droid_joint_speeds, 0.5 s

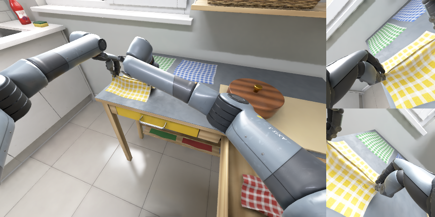R joints 78 10 -57 61 34 -89 74, 706 66 839, 0 0 -100, 96 -27 0, 0, tips 17 32 123, 23 47 124, 6 44 122, -14 43 57. L joints 81 51 -72 57 94 -53 -2, 783 261 838, 0 0 -100, -91 40 0, 0, tips 17 -38 124, 24 -54 123, 6 -50 126, -13 -42 57. Torso joints 461. Base. Head 0 45. Camera 131 0 1218, 71 0 -71, 0 -100 0

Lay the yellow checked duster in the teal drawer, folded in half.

[0.13, 0.02, 0.09, 0.06, 0.02, -0.16, -0.04, 1.00, 0.000, 0.000, 0.000, 0.000, 0.000, 0.000, 0.000, 0.000, 0.000, 0.000, 0.000, 0.000, 0.11, 0.17, 0.03, 0.19, 0.03, -0.07, 0.10, 1.00, 0.000, 0.000, 0.000, 0.000, 0.000, 0.000, 0.000, 0.000, 0.000, 0.000, 0.000, 0.000, 0.001, 0.000, 0.000, 0.000, 0.00, 0.00]
